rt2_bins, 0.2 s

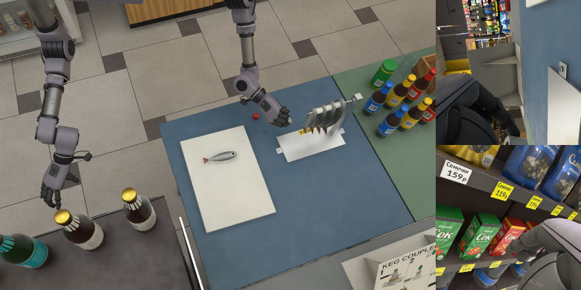R 525 -173 45, 21 -1 -98, 89 -40 20, 96, tips 15 -12 123, 26 105 124, 5 106 125, -16 106 122, -40 102 103. L 207 632 94, -1 87 -49, -97 -13 -21, 5, tips 14 -31 124, 21 -59 125, 5 -44 66, -12 -41 58, -27 -39 53. Base. Camera 913 346 1340, -42 1 -91, -4 100 3

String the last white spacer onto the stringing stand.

0 128 128 128 128 128 128 0 128 128 128 128 128 128 128 128 128 128 128 128 128 128 128 138 124 146 156 130 136 255 128 128 128 128 128 128 128 128 127 128 128 128 128 128 127 128 128 128
